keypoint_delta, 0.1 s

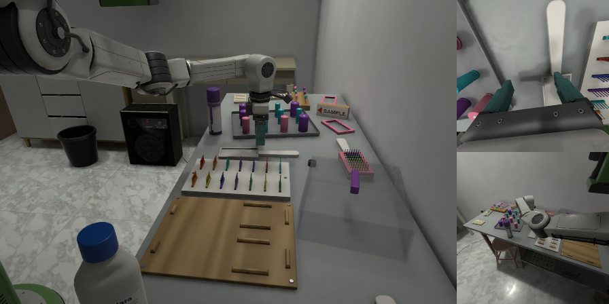R 91 419 950, 0 100 0, -4 0 -100, 83. Base. Camera 1314, -1 45 89, 100 3 0

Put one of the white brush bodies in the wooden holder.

R493499480502501499498501500 B500500500
